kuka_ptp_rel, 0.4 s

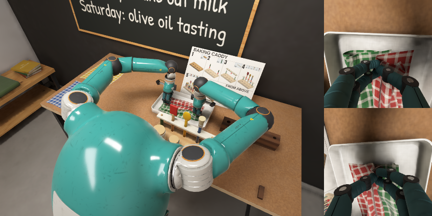R joints 99 50 -75 99 75 -80 -110, 545 -91 48, 22 1 -98, -97 -5 -22, 0, tips 0 -9 143, 12 4 141, -12 0 146. L joints 99 44 -76 79 -89 87 58, 547 106 30, -9 0 -100, 100 4 -9, 0, tips 0 4 142, 12 -4 143, -12 0 146. Torso joints 420. Base. Camera -197 -290 828, 60 36 -71, 51 -86 0

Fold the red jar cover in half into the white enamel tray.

R: PTP_REL {A1 -0.06, A2 0.10, A3 0.01, A4 0.51, A5 -0.10, A6 -0.08, A7 0.40}
L: PTP_REL {A1 -0.14, A2 0.37, A3 0.04, A4 1.08, A5 0.21, A6 0.20, A7 0.70}
L: GRIP(0.4)
